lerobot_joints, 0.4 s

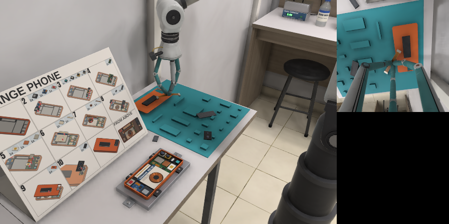R joints 88 34 -113 80 -89 66 -93, 562 -144 56, 0 -1 -100, 76 -65 1, 1, tips 0 -8 200, 6 4 200, -5 4 199. Torso joints 434. Base. Camera 50 680 626, 43 -70 -56, -84 -54 3
{"j1.pos": 87.7, "j2.pos": 34.2, "j3.pos": -112.8, "j4.pos": 80.0, "j5.pos": -88.6, "j6.pos": 65.9, "j7.pos": -93.2, "grip.pos": 1, "thumb_x.pos": 0.0, "thumb_y.pos": -8.0, "thumb_z.pos": 200.0, "index_x.pos": 5.7, "index_y.pos": 3.7, "index_z.pos": 199.6, "middle_x.pos": -5.2, "middle_y.pos": 3.7, "middle_z.pos": 199.5, "t1.pos": 433.7, "forward.pos": 0.0, "left.pos": 0.0, "turn_left.pos": 0.0}

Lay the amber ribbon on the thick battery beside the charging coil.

{"j1.pos": 87.9, "j2.pos": 23.8, "j3.pos": -112.4, "j4.pos": 85.6, "j5.pos": -91.4, "j6.pos": 66.6, "j7.pos": -88.9, "grip.pos": 0, "thumb_x.pos": 0.0, "thumb_y.pos": -3.8, "thumb_z.pos": 198.7, "index_x.pos": 2.3, "index_y.pos": 1.2, "index_z.pos": 198.1, "middle_x.pos": -1.8, "middle_y.pos": 1.1, "middle_z.pos": 197.9, "t1.pos": 434.1, "forward.pos": -0.1, "left.pos": 0.1, "turn_left.pos": 0.0}
